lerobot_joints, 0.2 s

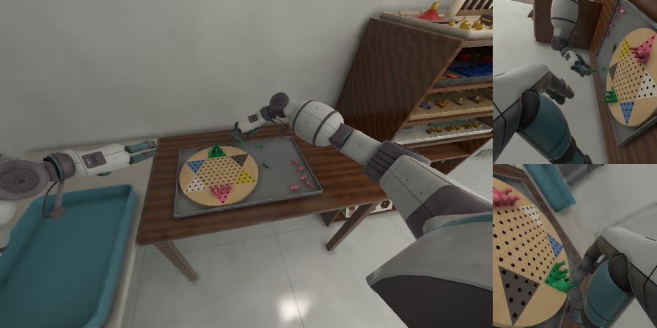R joints 69 49 -45 74 110 -57 -93, 834 -317 128, 43 21 -88, 6 96 26, 0, tips 25 42 133, 28 69 136, 9 56 78. L joints 63 51 -42 114 80 -40 -67, 730 112 267, 72 -24 -66, 12 97 -22, 119, tips 21 14 152, 30 -130 154, 6 -130 154. Torso joints 482. Base. Camera 186 -36 686, 62 -30 -72, -44 -90 0
{"right_j1.pos": 68.6, "right_j2.pos": 48.9, "right_j3.pos": -44.9, "right_j4.pos": 74.5, "right_j5.pos": 110.4, "right_j6.pos": -57.2, "right_j7.pos": -92.8, "right_grip.pos": 0, "right_thumb_x.pos": 24.7, "right_thumb_y.pos": 42.5, "right_thumb_z.pos": 132.8, "right_index_x.pos": 27.6, "right_index_y.pos": 69.4, "right_index_z.pos": 135.6, "right_middle_x.pos": 8.9, "right_middle_y.pos": 55.7, "right_middle_z.pos": 78.5, "left_j1.pos": 62.8, "left_j2.pos": 51.5, "left_j3.pos": -42.4, "left_j4.pos": 114.4, "left_j5.pos": 79.8, "left_j6.pos": -39.6, "left_j7.pos": -67.2, "left_grip.pos": 100, "left_thumb_x.pos": 21.4, "left_thumb_y.pos": 13.6, "left_thumb_z.pos": 151.9, "left_index_x.pos": 29.9, "left_index_y.pos": -129.7, "left_index_z.pos": 153.6, "left_middle_x.pos": 5.8, "left_middle_y.pos": -130.2, "left_middle_z.pos": 154.5, "t1.pos": 481.9, "forward.pos": 0.0, "left.pos": 0.0, "turn_left.pos": 0.0}

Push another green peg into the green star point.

{"right_j1.pos": 67.1, "right_j2.pos": 45.7, "right_j3.pos": -44.5, "right_j4.pos": 78.8, "right_j5.pos": 106.0, "right_j6.pos": -50.8, "right_j7.pos": -105.3, "right_grip.pos": 1, "right_thumb_x.pos": 26.4, "right_thumb_y.pos": 52.2, "right_thumb_z.pos": 128.7, "right_index_x.pos": 29.2, "right_index_y.pos": 60.3, "right_index_z.pos": 130.5, "right_middle_x.pos": 8.9, "right_middle_y.pos": 55.8, "right_middle_z.pos": 78.4, "left_j1.pos": 62.9, "left_j2.pos": 51.5, "left_j3.pos": -42.4, "left_j4.pos": 114.5, "left_j5.pos": 79.8, "left_j6.pos": -39.7, "left_j7.pos": -67.1, "left_grip.pos": 100, "left_thumb_x.pos": 21.4, "left_thumb_y.pos": 13.5, "left_thumb_z.pos": 151.9, "left_index_x.pos": 29.9, "left_index_y.pos": -129.6, "left_index_z.pos": 153.6, "left_middle_x.pos": 5.8, "left_middle_y.pos": -130.1, "left_middle_z.pos": 154.5, "t1.pos": 481.0, "forward.pos": 0.0, "left.pos": -0.1, "turn_left.pos": 0.0}
